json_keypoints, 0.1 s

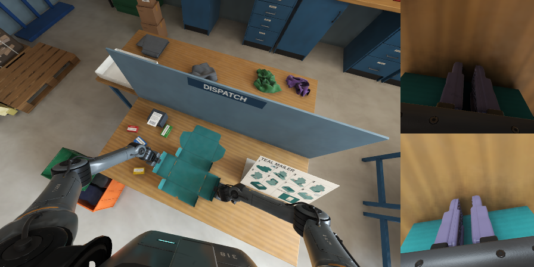R 204 -109 815, 3 12 -99, -97 25 0, 16. L 322 335 817, -3 -13 -99, 97 -25 0, 16. Base. Head 10 69. Camera 215 10 1814, 36 6 -93, 18 -98 0
{"right": {"points": [200.2, -123.2, 933.9, 220.9, -113.0, 814.7, 186.1, -104.0, 814.9]}, "left": {"points": [325.4, 350.6, 935.7, 339.2, 330.7, 816.8, 304.4, 339.7, 816.7]}, "base": [0.0, 0.0, 0.000], "head": [0.176, 1.201]}

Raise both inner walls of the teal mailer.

{"right": {"points": [201.7, -117.8, 942.7, 222.8, -106.7, 823.7, 188.0, -97.7, 823.8]}, "left": {"points": [323.8, 345.4, 942.5, 337.3, 324.3, 823.8, 302.5, 333.5, 823.7]}}
